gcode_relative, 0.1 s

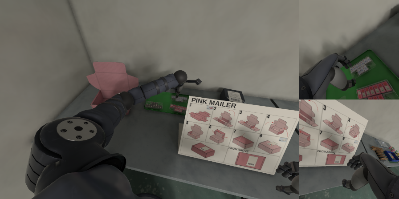R 482 -191 142, 0 10 -99, 100 0 0, 46, tips 14 16 124, 21 77 125, 3 78 125, -12 78 122, -27 80 109. L 679 345 82, 0 0 -100, -84 -55 0, 41, tips 15 -19 124, 24 -75 126, 6 -75 125, -10 -40 66, -21 -39 59. Base. Head 44 43. Camera 110 58 596, 52 51 -68, 70 -72 0

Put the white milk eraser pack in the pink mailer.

T2 G91 G1 X2.3 Y-1.0 Z-0.6 A0.0 B0.0 C-0.3 S50.0
T2 M100 (thumb) 0.0 1.4 0.0
T2 M100 (index) 0.0 -1.6 0.0
T2 M100 (middle) 0.0 -1.1 0.0
